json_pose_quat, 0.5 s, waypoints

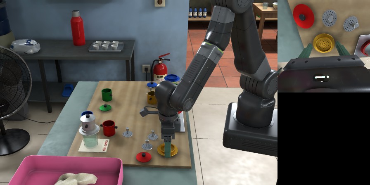R 361 307 35, 0 0 -100, 26 -97 0, 82. Base. Camera 151 1195 748, 30 -83 -47, -95 -33 -2
{"arm": {"position": [0.361, 0.307, 0.035], "rotation": [0.001, -0.992, -0.129, 0.002], "gripper": 0.082}, "base": [0.000, 0.000, 0.000]}

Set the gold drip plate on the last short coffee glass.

{"arm": {"position": [0.361, 0.306, 0.033], "gripper": 0.042}}
